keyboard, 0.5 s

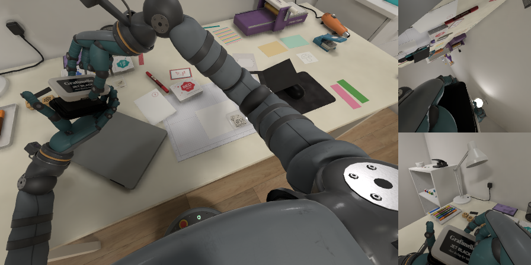R -244 249 263, -53 71 -47, -74 -13 65, 39, tips 15 10 124, 15 83 126, 7 45 63, -10 43 56, -22 41 51. L -271 264 260, 17 -85 50, -62 -49 -61, 96, tips 15 26 115, 21 -120 116, 4 -120 117, -12 -120 113, -29 -117 92. Camera 497, 0 87 50, 100 0 0

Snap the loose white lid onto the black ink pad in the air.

R> a11 f17 s9 x15
